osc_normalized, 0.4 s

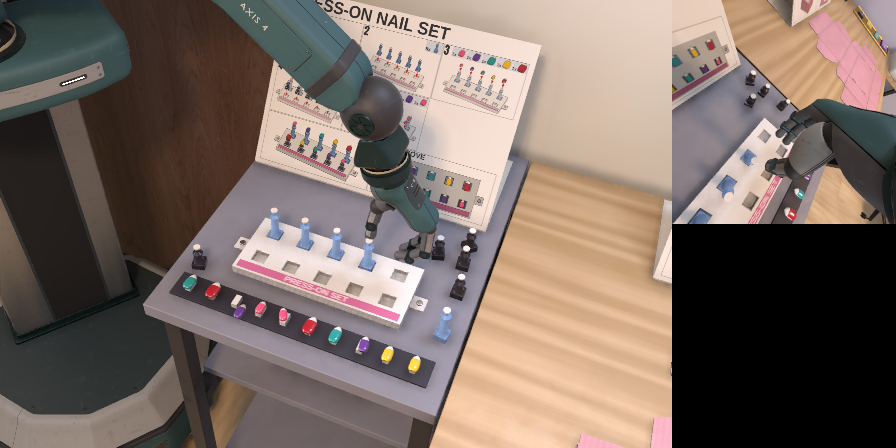R 552 407 81, -28 -21 -94, 75 57 -35, 35, tips 14 20 124, 24 72 126, 7 69 125. Base. Camera 1100 -26 828, -59 37 -72, 51 86 2

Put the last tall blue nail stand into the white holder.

[0.576, 0.077, -0.002, 0.102, -0.115, -0.168, 0.31, 0.000, 0.000, 0.000, 0.000, 0.000, 0.000, 0.000, 0.000, 0.000, 0.000, 0.000, 0.000]
